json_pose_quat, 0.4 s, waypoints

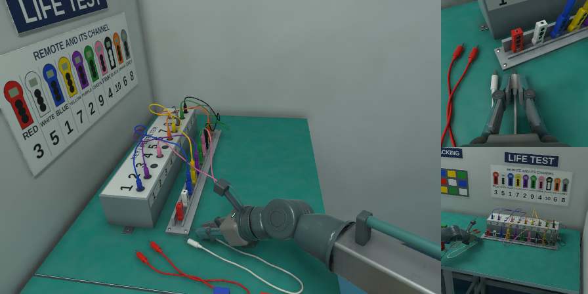R 577 693 20, 32 76 -57, 92 -39 0, 11. Base. Camera 120 570 538, 83 15 -53, 15 -99 -4
{"arm": {"position": [0.577, 0.693, 0.020], "rotation": [0.256, -0.738, -0.491, -0.385], "gripper": 0.011}, "base": [0.000, 0.000, 0.000]}

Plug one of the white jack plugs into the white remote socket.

{"arm": {"position": [0.577, 0.693, 0.037], "rotation": [0.246, -0.746, -0.496, -0.370], "gripper": 0.000}}
